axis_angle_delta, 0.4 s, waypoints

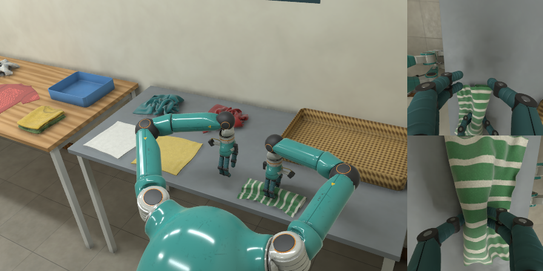R 518 -17 21, 0 2 -100, -100 4 0, 32, tips 0 -24 145, 12 25 146, -12 25 146. L 500 168 89, 1 0 -100, 100 1 1, 43, tips 0 31 146, 12 -29 147, -12 -30 147. Base. Camera -627 -489 1153, 68 47 -56, 50 -86 -10

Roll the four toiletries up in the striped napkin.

right gripper: 1.5; thumb: 0.0 0.4 -0.1; index: 0.0 -0.3 0.0; middle: 0.0 -0.3 0.0
left gripper: 4.4; thumb: 0.0 0.0 0.0; index: 0.0 0.0 0.0; middle: 0.0 0.1 0.0
base: 0.0 0.0 0.0
